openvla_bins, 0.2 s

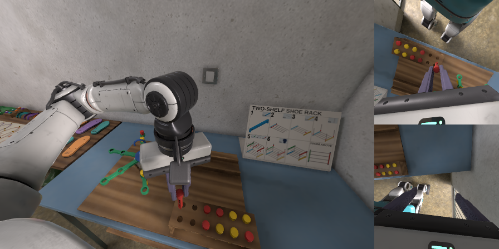R 393 203 114, 0 84 55, 90 25 -37, 128. L -20 175 323, 1 83 55, -95 17 -24, 20. Base. Camera 552, 0 -84 -55

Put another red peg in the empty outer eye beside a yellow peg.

128 128 128 128 128 128 255 88 111 141 128 179 162 0 128 128 128
